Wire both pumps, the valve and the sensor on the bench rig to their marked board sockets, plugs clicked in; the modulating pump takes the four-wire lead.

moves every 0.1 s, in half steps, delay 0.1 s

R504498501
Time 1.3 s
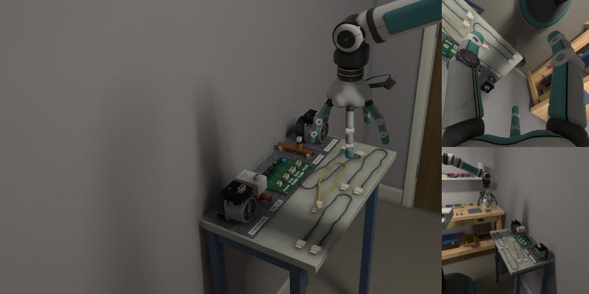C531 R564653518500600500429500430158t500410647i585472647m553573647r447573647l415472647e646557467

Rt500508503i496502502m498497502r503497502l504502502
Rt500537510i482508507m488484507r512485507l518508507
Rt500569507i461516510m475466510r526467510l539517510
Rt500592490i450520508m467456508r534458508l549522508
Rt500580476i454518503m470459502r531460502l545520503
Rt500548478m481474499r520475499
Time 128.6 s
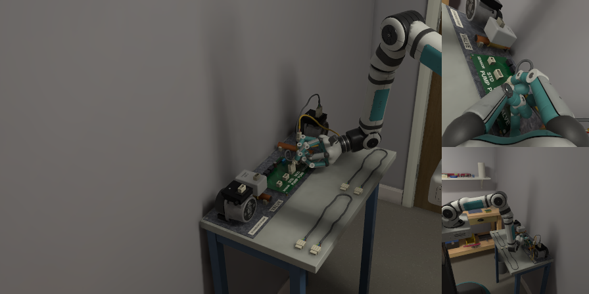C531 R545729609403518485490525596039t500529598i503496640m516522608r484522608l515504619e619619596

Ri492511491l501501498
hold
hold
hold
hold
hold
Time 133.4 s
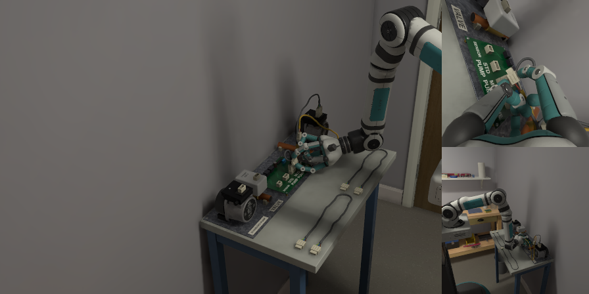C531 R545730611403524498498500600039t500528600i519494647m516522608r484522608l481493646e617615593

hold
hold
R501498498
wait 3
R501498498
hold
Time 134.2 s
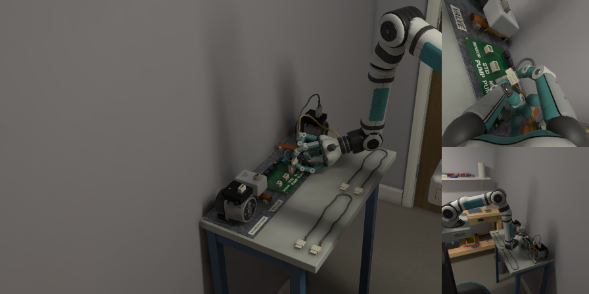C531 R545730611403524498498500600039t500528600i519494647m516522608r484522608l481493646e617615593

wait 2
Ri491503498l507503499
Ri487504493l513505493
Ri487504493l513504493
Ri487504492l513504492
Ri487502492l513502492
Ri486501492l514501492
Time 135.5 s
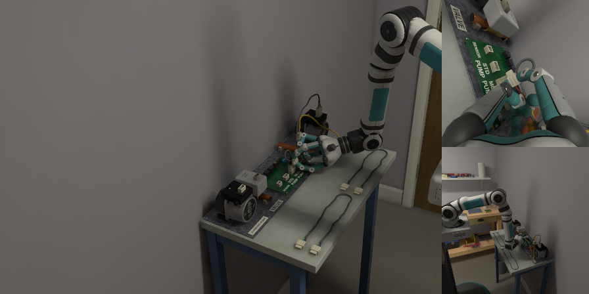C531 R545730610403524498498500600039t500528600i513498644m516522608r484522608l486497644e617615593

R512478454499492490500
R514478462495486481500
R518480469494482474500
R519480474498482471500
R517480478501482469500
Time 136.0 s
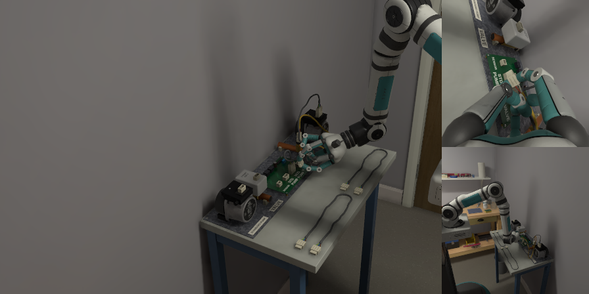C531 R549725599409539487488504599039t500528600i513498644m516522608r484522608l486497644e618603588

R517482478504482468500
R519482479507484467500
R521480479509484468500
R521480479513486468500
R521482479517486470500
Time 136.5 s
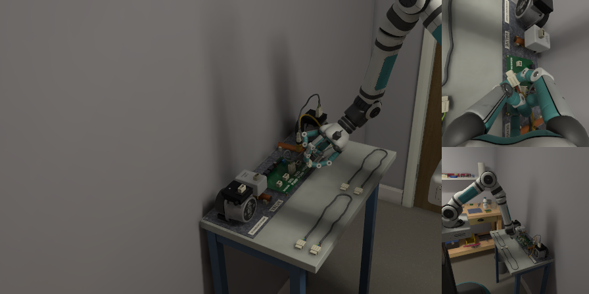C531 R554721594427565478474504597039t500528600i513498644m516522608r484522608l486496644e621587577

R519482479518486471500
R517482478520486472500
R516482475522486473500
R515482474524488477500
R511484472526486478500
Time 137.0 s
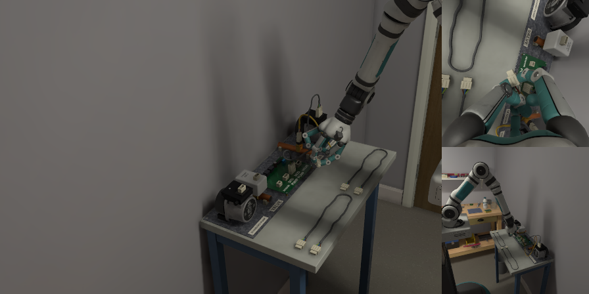C531 R559717588449585485462494592039t500528600i513499644m516522608r484522608l486495644e623575563

R506488469527484481500
R498490471528484483500
R491494472528484486500
R481500476531484490500
R476504482532484493500
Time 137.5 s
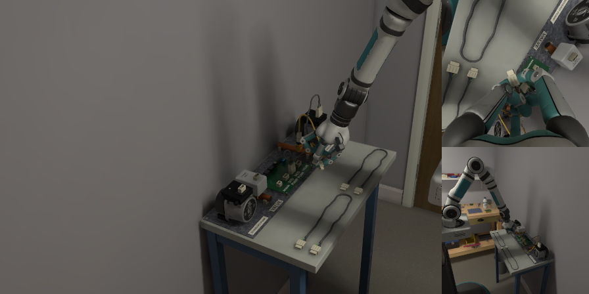C531 R559715580464593503447477582039t500528600i513499644m516522608r484522608l486495644e623569550

R473506492531484497500
R473508499531486499500
R475512504530490500500
R470512508528490507500
R468512512530490512500
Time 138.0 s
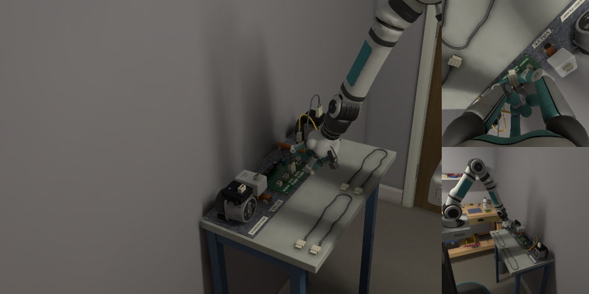C531 R551718580465590525437458565039t500528600i513500643m516522608r484522608l486493644e615570544

R465516517531488518500
R464518519528488523500
R465520522522490526500
R467522523517492530500
R468522524510492535500
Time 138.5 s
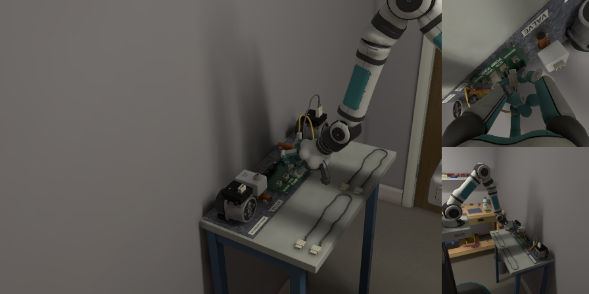C531 R540723585446574541442432546039t500528600i513501643m516522608r484522608l486493644e605579546

R468524524503492531500
R468528524501494523500
R473528524501496514500
R478524520
R486516513
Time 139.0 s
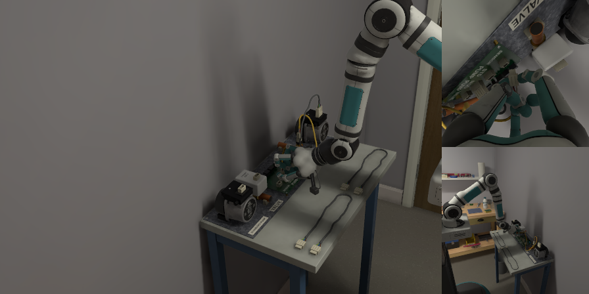C531 R530730591430559539456420541039t500528600i513501643m516522608r484522608l486493644e595593555

R496506507
R501500503
hold
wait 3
R503498502
hold
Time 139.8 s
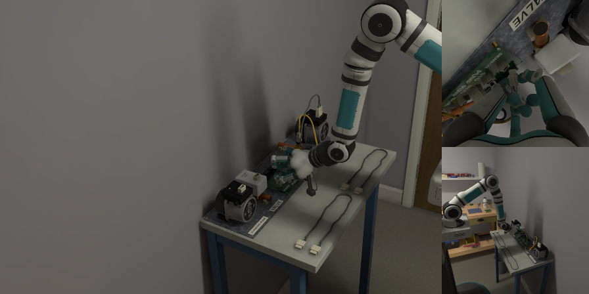C531 R528732593430559540456420541039t500528600i513501643m516522608r484522608l486493644e594596556

R503498502
R503498502
hold
hold
R503498499512496495500
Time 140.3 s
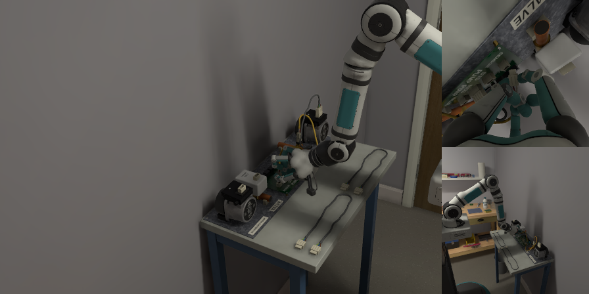C531 R528732593430559540456420541039t500528600i513501643m516522608r484522608l486493644e594596557

R503498499524490490500
R503498499528488486500
R503498499527488485500
R501498498527490485500
R501498498524490486500
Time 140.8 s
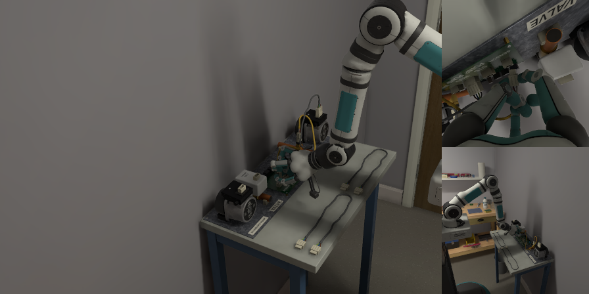C531 R528732593432557546444419519039t500528600i513501643m516522608r484522608l486493644e592596554

R503498499516494493500
hold
hold
R502498501500500500500
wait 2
R503502499501500498500
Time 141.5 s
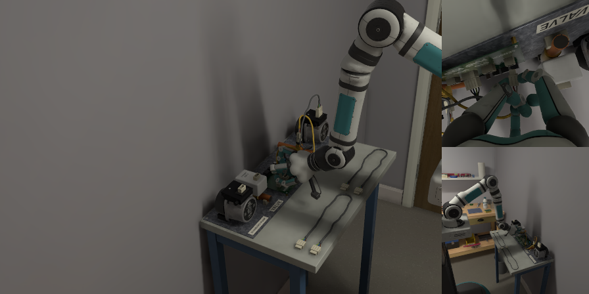C531 R528732593433556549440421509039t500528600i513501643m516522608r484522608l486493644e591597553

R503508499
R503508499
R502504501500498500500
R501502503
R501500507
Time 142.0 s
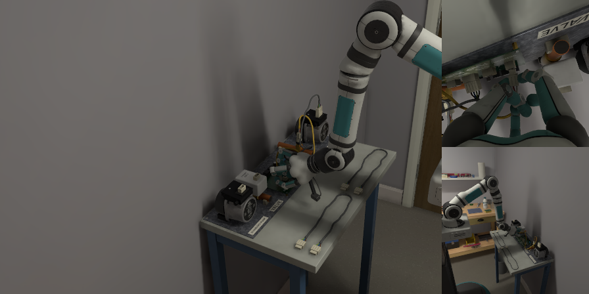C531 R528733593433557548439421508039t500528600i513501643m516522608r484522608l486493644e590598553

R501500507
R501500507
R500500504501500498500
R500502500504500497500
R503502495507498495500
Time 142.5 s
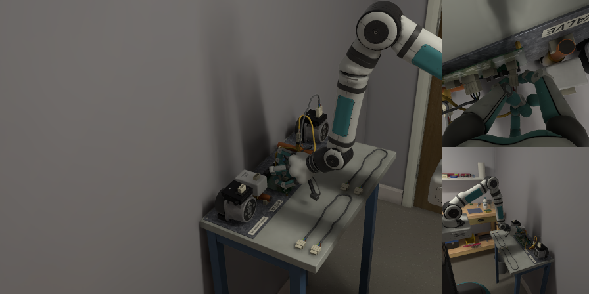C531 R528734594433557548439421508039t500528600i513501643m516522608r484522608l487492644e590599554

R505504491511498492500
R506504490512498491500
R508504491512496491500
R507504492
hold
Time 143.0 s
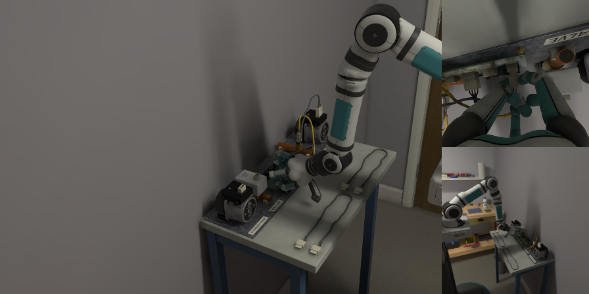C531 R528735593436556552434425499039t500528600i511503642m516522608r484522608l485494645e588600551

R506502497
hold
R506504497
R509510496
R511518492
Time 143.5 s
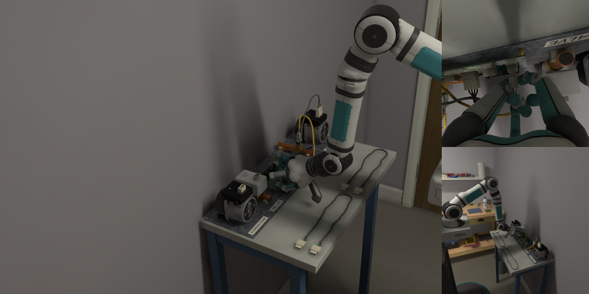C531 R528735592436556553433425498039t500528600i511504642m516522608r484523608l484495645e588600551

R511522492
R510522494
R509518496
hold
hold
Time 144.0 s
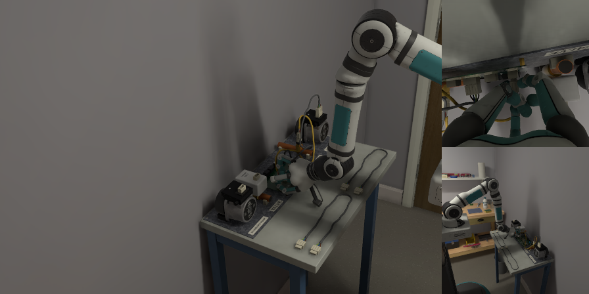C531 R529738592436555553434425498039t500528600i508508639m516522608r484523608l483498645e587603551

R510510494
hold
R510510494
hold
R509504496490500497500
R507496499482500495500
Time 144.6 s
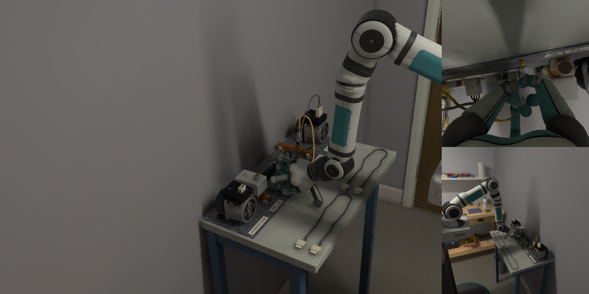C531 R529738591436555553434425498039t500528600i508508639m516522608r483523608l483498645e586603551

R504492500480500495500
R504492500480500495500
R507494499
hold
hold
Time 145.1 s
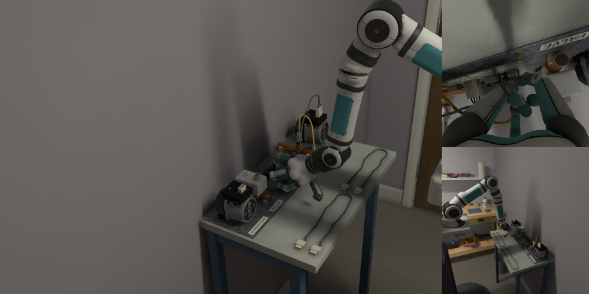C531 R529737592438564545431428508038t500528600i509504641m516522608r485521607l483495646e591598553

R506498497498500499500
R506498497496502500500
R506500497490508506500
R507500495484514512500
R508500493482518515500
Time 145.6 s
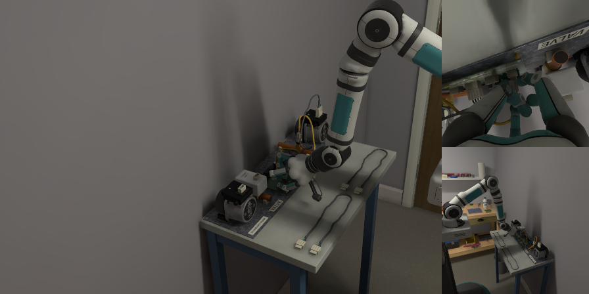C531 R529737592437564544434426515038t500528600i509504641m516522608r485521607l483496646e591598553

R508500493481518517500
R507500492482518515500
R507502492483516514500
R507502492489510508500
Ri492499495l520500489
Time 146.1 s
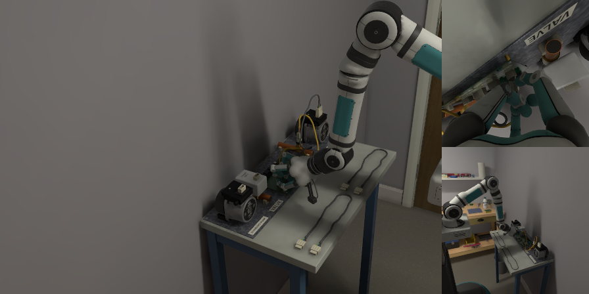C531 R529737591435562545449421535039t500528600i507502640m516522608r485522608l480497647e590599553

Rl520499489
Ri491501494
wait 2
R503500495507498495500
R504500493516496488500
R502500492518496485500
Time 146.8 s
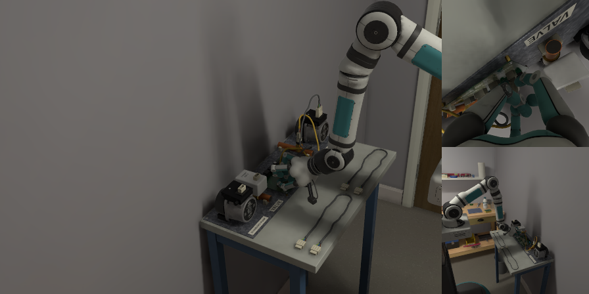C531 R529737591436562546448421534039t500528600i506502640m516522608r484522608l481497647e590599553

R501500494519496486500
R501502494519494486500
R501502494518496485500
R503502495512498491500
hold
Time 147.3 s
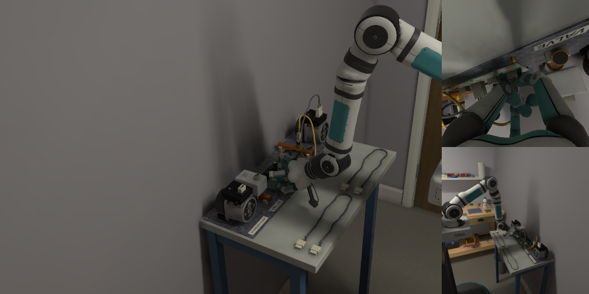C531 R529737590442561555437424517039t500528600i506503639m516522608r483522608l481497646e587600548

hold
hold
hold
hold
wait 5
Ri508498503l497499500
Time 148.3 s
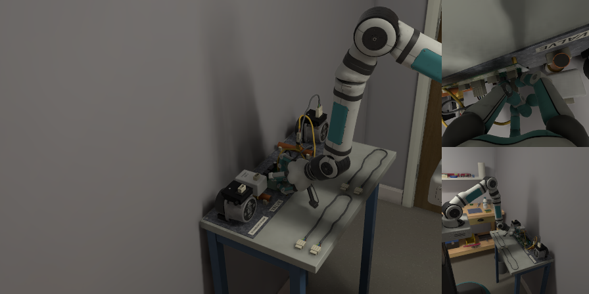C531 R529737590443560556436425515039t500528600i506504639m516522608r483522608l481497646e587600548

Ri507498501l495498500
Ri506498500l494498500
Ri509497503
Ri504496504l500499500
Ri498496502l502499500
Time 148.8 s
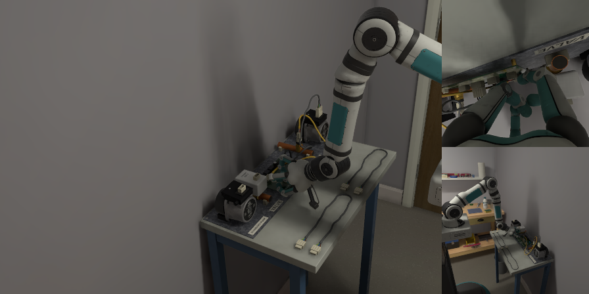C531 R529738590443560555436425515039t500528600i515501641m516522608r484522608l476495646e587601547

Ri495497501l503499500
Ri496498501
Ri499499502l501499500
Ri501499502
Ri501499502
Ri501499502
R503496499498500499500
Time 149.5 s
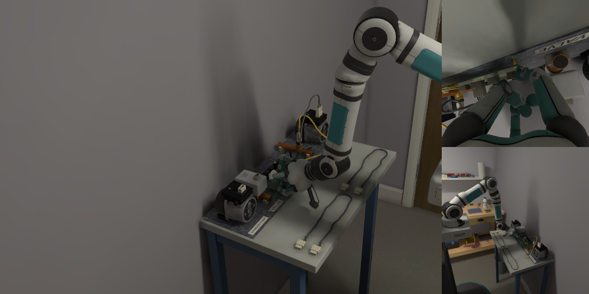C531 R529738590443560555436425516039t500528600i513496646m516522608r484522608l479493646e587601547

R505486498493504501500
R507476499485508503500
R506476501475512504500
R504480505470514504500
R503482506469518503500
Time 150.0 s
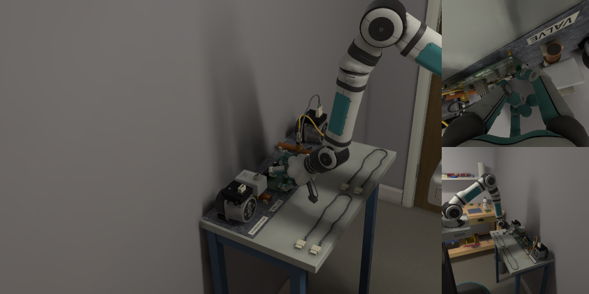C531 R530734590445567550439427530039t500528600i514496647m516522608r484522608l479493646e590595548

R502484508469518503500
R501484510469520503500
R502484513469520503500
R502484513469520501500
R501484514470520499500
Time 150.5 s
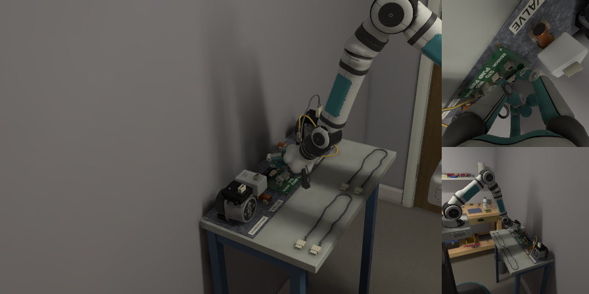C531 R530730592451579538449439561039t500528600i514496647m516522608r484522608l479493646e597588550

R498486515470522499500
R497488517470522500500
R498488515471522498500
R500490516472524496500
R497490517473524494500
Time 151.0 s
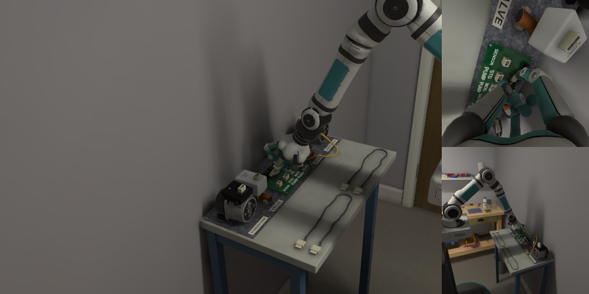C531 R530728595459588525464460584039t500528600i514496647m516522608r484522608l479493646e601585553

R499490518473524494500
R498492520474524493500
R498492520475524491500
R498492520476526489500
R496494519477526487500
